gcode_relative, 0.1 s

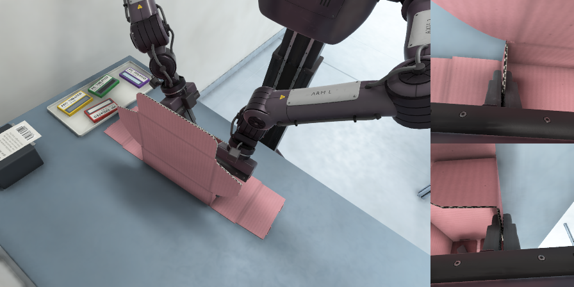R 363 -137 62, -1 51 -86, -100 3 3, 3. L 486 31 35, 56 -1 -83, -2 -100 0, 2. Base. Camera 852 140 732, -57 -23 -79, -52 84 13

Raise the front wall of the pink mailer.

T1 G91 G1 X0.0 Y0.0 Z0.0 A0.0 B0.0 C0.0 S13.8
T2 G91 G1 X0.0 Y0.0 Z0.0 A0.0 B0.0 C0.0 S0.5
